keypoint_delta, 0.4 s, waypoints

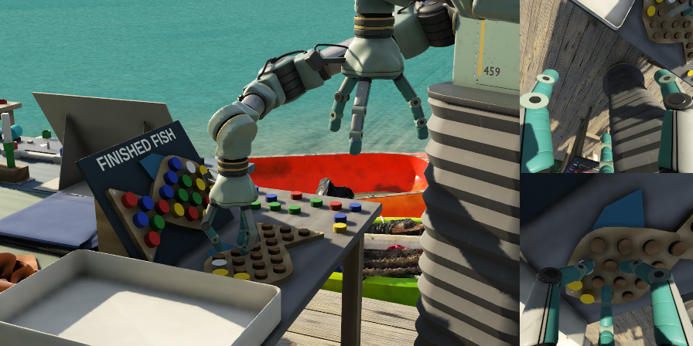R -57 545 1276, -1 100 0, 99 1 14, 44, tips 0 -30 147, 26 15 147, -26 15 146. L 169 261 1040, 0 100 0, -58 0 81, 142, tips 0 82 147, 71 -41 147, -71 -41 147. Base. Camera 601, 0 30 95, 100 1 0

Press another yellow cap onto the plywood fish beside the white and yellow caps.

R623505604496500505506500495t500500500i501499500m500500500 L500500501 B500500500
